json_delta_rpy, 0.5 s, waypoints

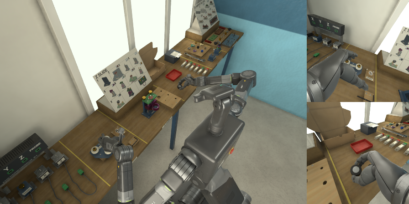R 499 -417 57, 44 42 -79, 69 -72 0, 35, tips 15 21 124, 24 71 125, 7 71 125, -10 40 59, -21 40 54. L 439 301 215, 49 -59 -64, -77 -64 0, 96, tips 15 12 123, 21 -106 124, 4 -106 125, -13 -107 122, -28 -104 102. Base. Camera -135 555 1145, 47 -48 -74, -73 -68 -2

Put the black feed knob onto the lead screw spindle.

{"right": {"position": {"x": 13.7, "y": 105.4, "z": 72.5}, "rotation": {"roll": 0.0, "pitch": -0.1, "yaw": -7.5}, "grip": 0.21, "thumb": {"thumb_x": 2.2, "thumb_y": 22.0, "thumb_z": -5.1}, "index": {"index_x": -1.5, "index_y": -11.3, "index_z": -2.8}, "middle": {"middle_x": -0.4, "middle_y": -11.6, "middle_z": -3.9}, "ring": {"ring_x": -0.9, "ring_y": 1.7, "ring_z": -3.5}, "little": {"little_x": -0.1, "little_y": 1.1, "little_z": -2.7}}, "left": {"position": {"x": 0.4, "y": 0.7, "z": -0.4}}, "base": {"forward": -0.1, "left": -0.1, "turn_left": 0.0}}
